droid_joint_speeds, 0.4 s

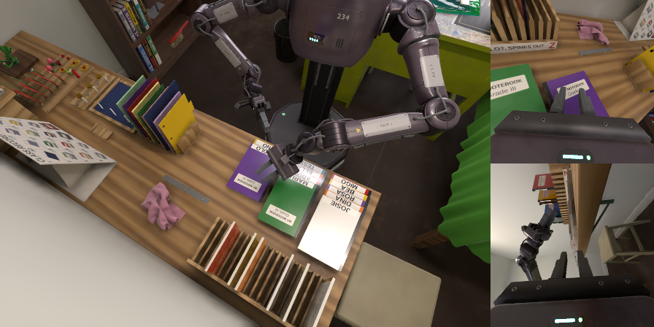R joints 15 67 -95 116 55 17 -50, 364 -128 14, 78 63 0, 1 0 -100, 20. L joints 71 32 -80 94 -39 -18 -75, 596 -54 90, 48 -58 -66, -57 -77 28, 24. Torso joints 624. Base. Camera 929 99 950, -37 -23 -90, -40 92 -8

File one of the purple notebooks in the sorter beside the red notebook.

[0.00, 0.00, 0.00, 0.00, 0.00, 0.00, 0.00, 0.82, -0.03, -0.27, -0.01, -0.13, -0.15, 0.15, 0.09, 0.78, 0.000, 0.000, 0.000, 0.000]
